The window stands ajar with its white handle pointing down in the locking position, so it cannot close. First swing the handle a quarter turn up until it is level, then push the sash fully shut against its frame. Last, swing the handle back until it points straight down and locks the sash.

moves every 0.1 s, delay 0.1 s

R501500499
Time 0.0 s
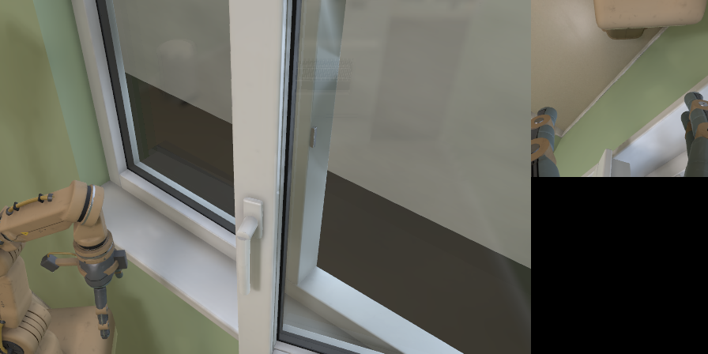C540 R441693399500600500490500600106t500437622i510562623m490562623e398666405

R501498499
R501492499e500492500
R501485499e500483500
R501478498e500479500
R501473498e503479501
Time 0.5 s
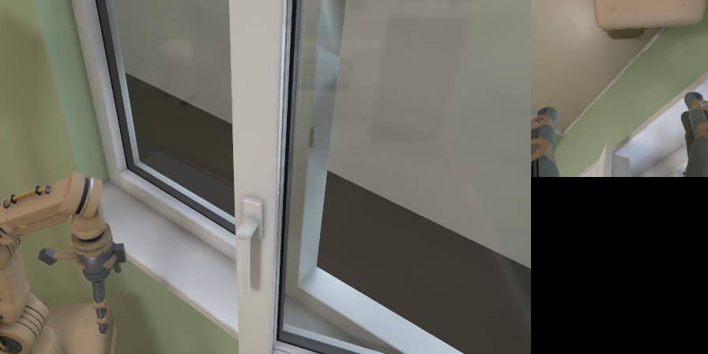C540 R441688399500600500490500600106t500437622i510562623m490562623e398663405

R502473499e503479501
R501475499e503479501
R501476498e503479501
R501477498e503479501
R501477498e503479501
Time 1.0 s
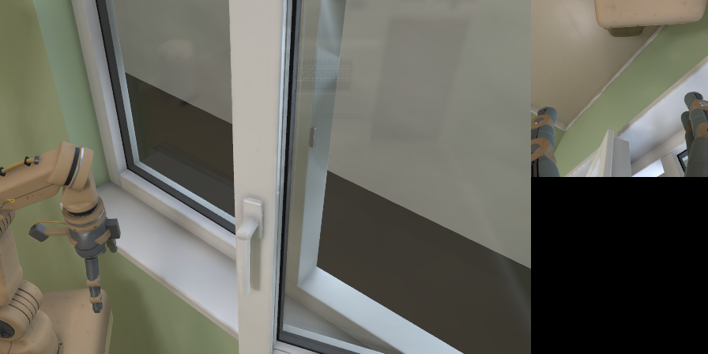C540 R441674399502600499491501600106t500437622i510562623m490562623e398650405

R501477498e503479501
R501480498e501479500
R501487498e500483500
hold
hold
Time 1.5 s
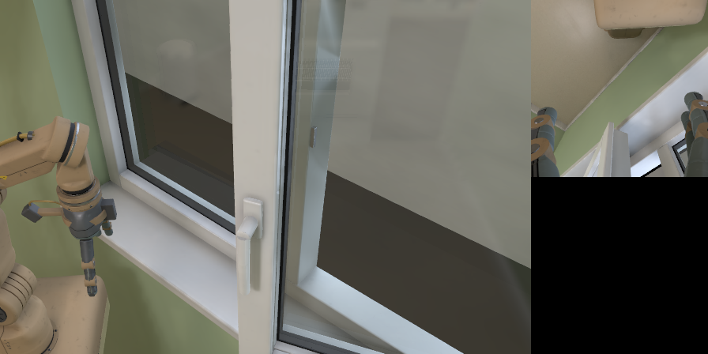C540 R441665399500600500490500600106t500437622i510562623m490562623e398639405

hold
Rt500507503i500496502m500496502
Rt500530509i500481507m500481507
R502500499t500558506i500461509m500461509
Rt500577492i500453505m500453505
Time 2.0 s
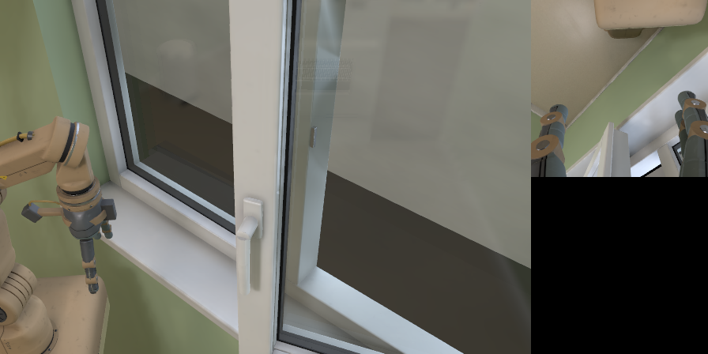C540 R441665399500600500490500600086t500453629i510553627m490553627e398639405

R501500499t500568480i500465502m500465502
Ri500480499m500480499
hold
hold
R505500495498500498500t500513491
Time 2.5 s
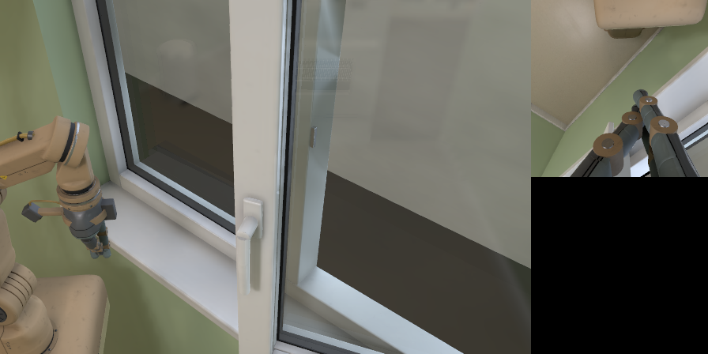C540 R441665399500600500490500600000t500518621i510519632m490519632e398639405

R510500491495501495500t500514491
R515501489492502491500
R519501488490502488500t500512491
R521502487489503487500t500510492i500492499m500492499
R522502487490503485500t500512491
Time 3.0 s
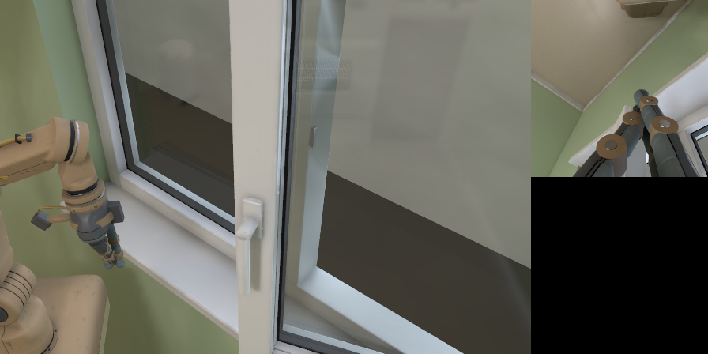C540 R448665394515598486494515599000t500519620i510520632m490520632e396639405

R523503487491503484500t500512490
R523504487491503484500t500513489
R523504488492503483500
R522504488492502483500i500493500m500493500
R522504487493502483500
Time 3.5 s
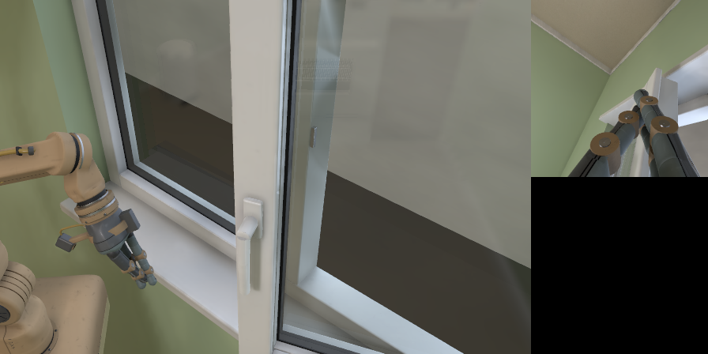C540 R462667387544584467508533594000t500519620i510520632m490520632e388639406

R522505487494502482500
R521505487495501482500t500512489i500493499m500493499
R520505487495500483500i500492499m500492499
R518504487496499484500i500493499m500493499
R517504488497498484500t500516486
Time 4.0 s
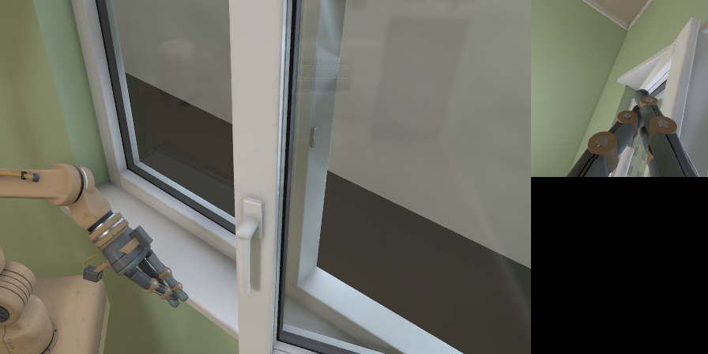C540 R473669381565564460520536591000t500518619i510520632m490520632e384639406

R517504488498497484500t500514488
R516503489500496485500t500512489
R514503490501496486500t500513488
R513503491502495487500t500512488
R512501491502494487500t500514486
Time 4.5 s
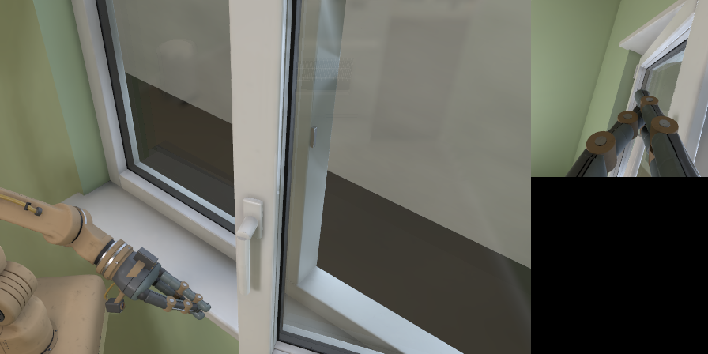C540 R481671376583543464524530592000t500519618i510521632m490521632e383639408

R511499490503493487500t500511489
R511499492504492488500t500512488i500494500m500494500
R510498493505491489500
R509498494506489490500t500513488i500495500m500495500
R508497494506488491500t500512489i500494499m500494499
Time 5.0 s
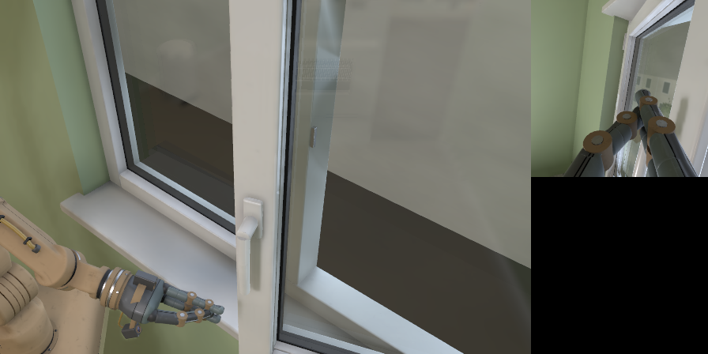C540 R487670372595525481515518597000t500519618i510522633m490522633e388639408

R508495495506487491500i500493499m500493499
R507494495507486491500t500513488i500492499m500492499
R506494495507485493500t500513489i500491499m500491499
R506493496507484494500i500492499m500492499
R506493496507484494500t500514488i500493499m500493499
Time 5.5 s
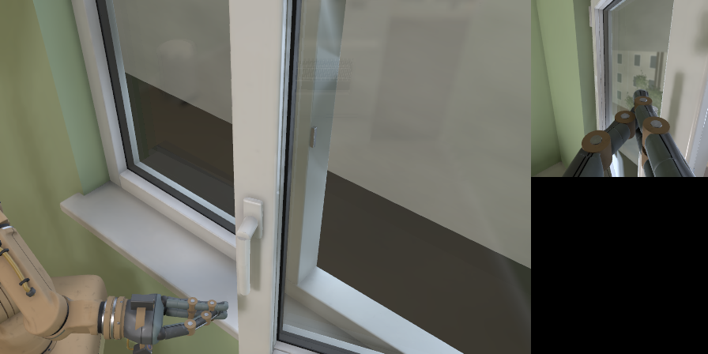C540 R490667371599511509491504599000t500517619i510519632m490519632e398639401

R506493497507484495500t500513488
R507492498507483496500
R507492498507483496500t500514487
R506493498507483496500
R505493499506484497500t500512488i500495500m500495500
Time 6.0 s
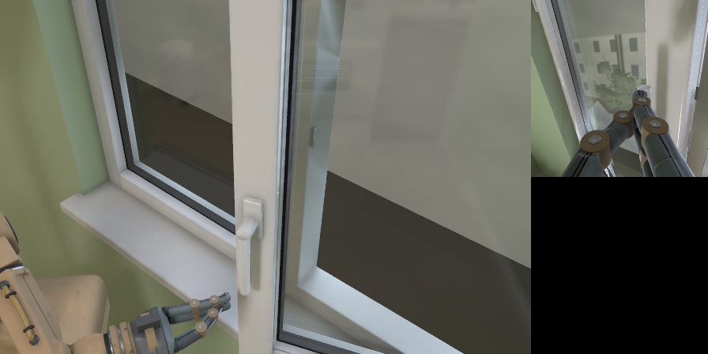C540 R493662370592499540460493591000t500516619i510518632m490518632e408644387

R504494500505487498500t500513487
R504496500504490498500t500512488
R502498500t500513487i500495499m500495499
R501499500t500512488i500496500m500496500
Rt500510490i500498500m500498500
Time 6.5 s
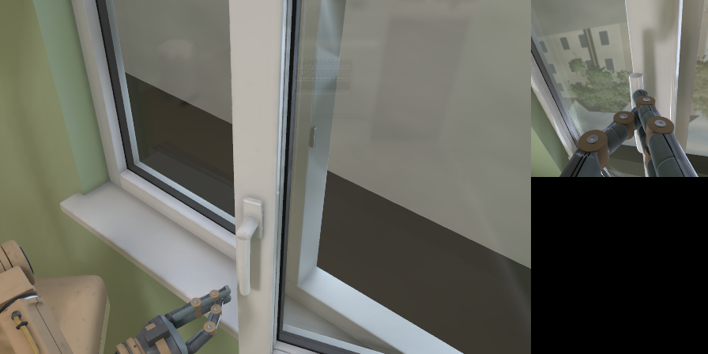C540 R494660370583493556444489582000t500517617i510519632m490519632e415650378

R501500500500499500500t500510490
hold
Ri500495500m500495500
Rt500510491i500494499m500494499
hold
R502500502t500509491i500497500m500497500
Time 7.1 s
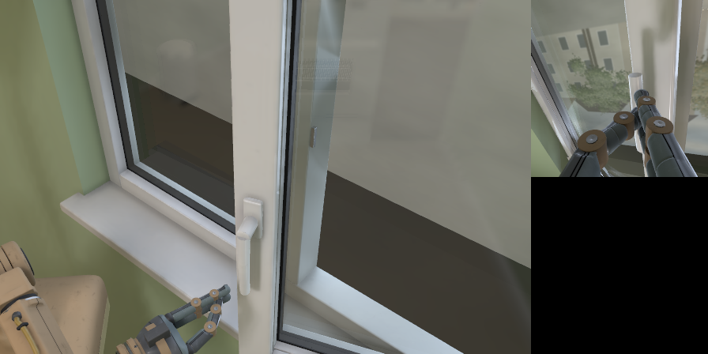C540 R494660370582493557443489581000t500517617i510519632m490519632e415651378

R504500507499500499500t500510491i500499500m500499500
R507501512498499498500t500509492
R510501515497497498500t500510491i500495500m500495500
R512501514495497496500t500510491i500493499m500493499
R514501511493498494500t500509492i500494499m500494499
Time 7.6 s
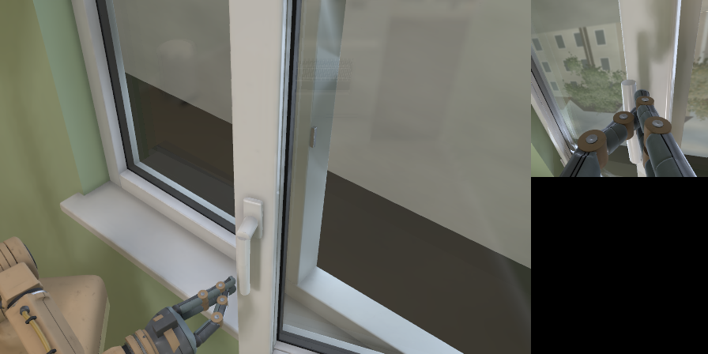C540 R497660375581493559441492580000t500517617i510520633m490520633e416650380

R515500505491500492500t500510491i500497499m500496499
R516500499490502491500t500509493i500494499m500493499
R518499495490503491500t500509493i500492499m500493499
R523499492490504491500t500509492i500488498
R529497490490505490500t500507493i500483497m500490498
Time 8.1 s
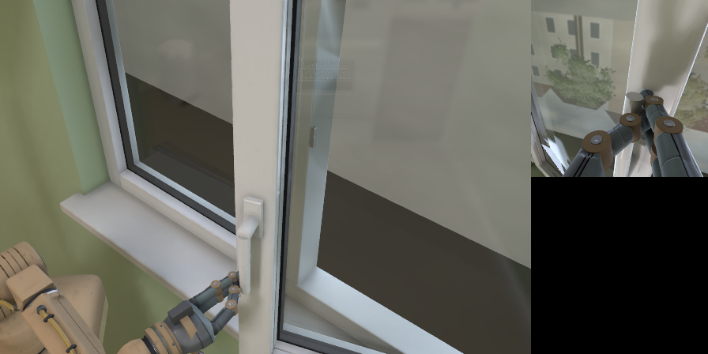C540 R502659378579491561441516579000t500524612i510526632m490523632e421653379

R532496489489506489500t500508497i500477497m500486498
R532493489489507488500t500505500i500474496m500482497
R529490491489507487500t500506497i500471495m500479496
R527487492489508486500i500468494m500476495
R526485491489509486500t500503497i500464493m500475495
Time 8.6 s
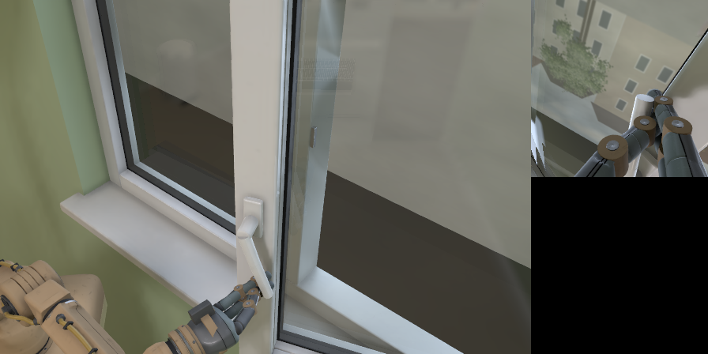C540 R512656375581487557453544576000t500532609i510531632m490527632e428661376

R523483492489509486500i500462491m500475495
R521481492490509486500t500500495i500462491m500474495
R519478493491510486500t500500496i500457488m500477496
R517477494491511485500i500459489m500484497
R514474495492511485500i500459489m500483497
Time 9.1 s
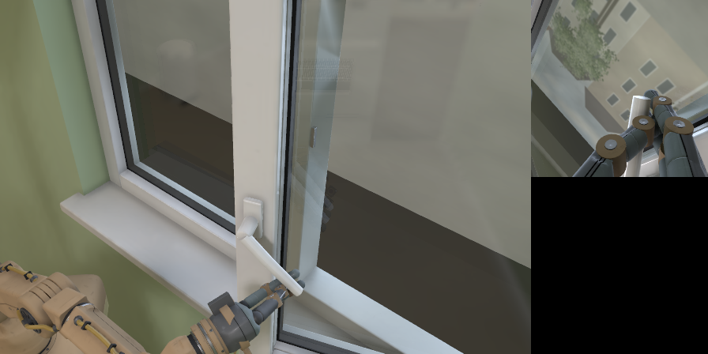C540 R521648372584477549480571568000t500531607i510528631m490522631e432666376

R511473497492510485500t500501498i500457487m500482496
R508471498493510486500t500502498i500461490m500481496
R505471499495509488500t500500501i500462490m500480496
R502472500496508490500t500501499i500460489m500479495
R499473501498507492500t500502498i500464491m500477495
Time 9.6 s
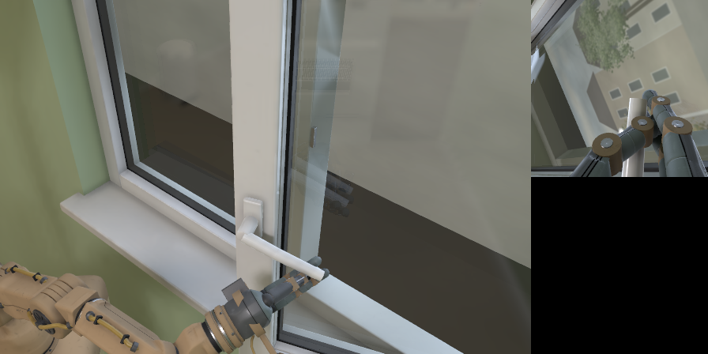C540 R525638371584465542505581558000t500531608i510528631m490521630e434667377

R497476501499506493500m500475497
R495479502499505495500t500501498i500462490m500474493
R494483502500503497500i500466491m500474493
Rt500502498m500485496
Ri500466490m500485496
